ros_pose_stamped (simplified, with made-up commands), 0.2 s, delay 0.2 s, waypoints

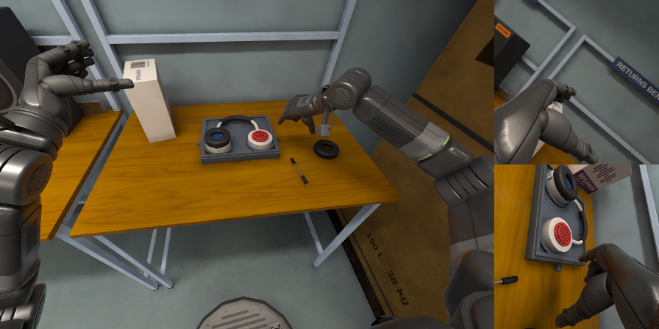R 577 -295 114, 34 -28 -90, 63 78 0, 69, tips 15 -10 124, 15 104 124, 7 44 74, -10 40 66, -22 39 59. L 514 150 356, 66 -75 -1, -72 -62 -31, 96, tips 15 12 123, 21 -106 124, 4 -106 125, -13 -107 122, -28 -104 102. Base. Camera 106 -19 490, 66 -16 -74, -22 -98 1
right_pose: {position: {x: 0.5773, y: -0.2954, z: 0.1140}, orientation: {x: 0.326, y: 0.918, z: -0.076, w: 0.213}}
right_gripper: {position: 0.0689}
right_thumb: {thumb_x: 0.0150, thumb_y: -0.0100, thumb_z: 0.1235}
right_index: {index_x: 0.0152, index_y: 0.1039, index_z: 0.1243}
right_middle: {middle_x: 0.0065, middle_y: 0.0437, middle_z: 0.0740}
right_ring: {ring_x: -0.0098, ring_y: 0.0403, ring_z: 0.0657}
right_little: {little_x: -0.0216, little_y: 0.0389, little_z: 0.0592}
left_pose: {position: {x: 0.5140, y: 0.1497, z: 0.3559}, orientation: {x: 0.593, y: -0.391, z: 0.678, w: 0.188}}
left_gripper: {position: 0.0960}
left_thumb: {thumb_x: 0.0150, thumb_y: 0.0120, thumb_z: 0.1231}
left_index: {index_x: 0.0211, index_y: -0.1056, index_z: 0.1242}
left_middle: {middle_x: 0.0040, middle_y: -0.1062, middle_z: 0.1253}
left_ring: {ring_x: -0.0126, ring_y: -0.1069, ring_z: 0.1215}
left_little: {little_x: -0.0282, little_y: -0.1044, little_z: 0.1022}
base: {forward: 0.0000, left: 0.0000, turn_left: 0.000}

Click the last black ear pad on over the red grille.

right_pose: {position: {x: 0.5567, y: -0.3897, z: 0.0930}, orientation: {x: 0.393, y: 0.890, z: -0.096, w: 0.212}}
right_gripper: {position: 0.0684}
right_thumb: {thumb_x: 0.0148, thumb_y: -0.0100, thumb_z: 0.1235}
right_index: {index_x: 0.0151, index_y: 0.1033, index_z: 0.1245}
right_middle: {middle_x: 0.0065, middle_y: 0.0438, middle_z: 0.0739}
right_ring: {ring_x: -0.0099, ring_y: 0.0404, ring_z: 0.0654}
right_little: {little_x: -0.0213, little_y: 0.0391, little_z: 0.0591}
left_pose: {position: {x: 0.5141, y: 0.1500, z: 0.3557}, orientation: {x: 0.593, y: -0.390, z: 0.679, w: 0.188}}
base: {forward: 0.0000, left: -0.0006, turn_left: 0.000}
